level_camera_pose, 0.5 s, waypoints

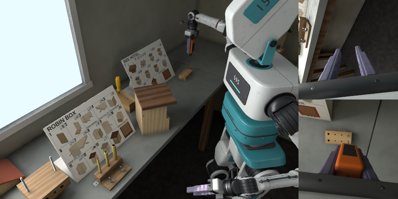R 294 789 1622, 1 100 -1, 61 0 79, 42. L 187 995 612, -73 62 29, 68 72 17, 40. Base. Camera 985, -1 61 79, 100 1 0
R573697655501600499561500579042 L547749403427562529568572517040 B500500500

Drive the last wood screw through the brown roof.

R573697655501600499561500579032
